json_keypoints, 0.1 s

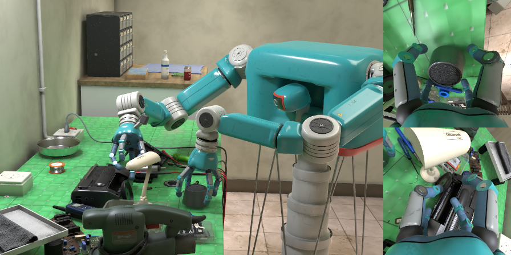R 623 -182 101, 49 58 -65, 66 -73 -15, 25, tips 0 -20 123, 44 0 123, 0 18 123, -61 0 123. L 490 -34 33, 13 -9 -99, -96 25 -15, 95, tips 0 54 123, 54 0 123, 0 -54 123, -54 0 123. Camera 1438 967 572, -66 -71 -25, -74 67 2
{"right": {"points": [563.7, -251.0, 179.1, 608.0, -165.2, 104.3, 637.7, -198.2, 97.6], "thumb": [0.0, -19.8, 123.2], "index": [44.1, 0.0, 123.2], "middle": [0.0, 18.5, 123.1], "ring": [-60.8, 0.0, 123.1]}, "left": {"points": [474.8, -23.4, 151.1, 435.0, -20.1, 24.2, 545.2, -48.9, 41.1], "thumb": [0.0, 54.3, 123.1], "index": [54.0, 0.0, 123.2], "middle": [0.0, -54.3, 123.1], "ring": [-54.1, 0.0, 123.2]}}

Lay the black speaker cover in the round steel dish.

{"right": {"points": [567.0, -246.9, 171.7, 612.3, -160.9, 97.8, 642.1, -194.3, 91.0], "index": [44.4, 0.0, 123.3], "middle": [0.0, 18.4, 123.2], "ring": [-60.3, 0.0, 123.5]}, "left": {"points": [473.1, -21.5, 161.6, 432.8, -18.2, 34.6, 544.0, -47.1, 51.7], "thumb": [0.0, 54.6, 123.1], "index": [55.4, 0.0, 122.9], "middle": [0.0, -55.6, 123.0], "ring": [-54.6, 0.0, 123.2]}}
